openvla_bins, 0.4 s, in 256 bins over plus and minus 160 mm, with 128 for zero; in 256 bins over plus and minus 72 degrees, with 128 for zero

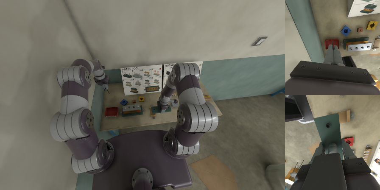R 162 119 821, 0 57 82, -13 -81 57, 56. L -299 -62 780, -1 56 83, 98 15 -9, 4. Camera 886, 0 -56 -83

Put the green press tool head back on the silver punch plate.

49 119 134 127 127 128 124 127 128 128 128 128 128 0
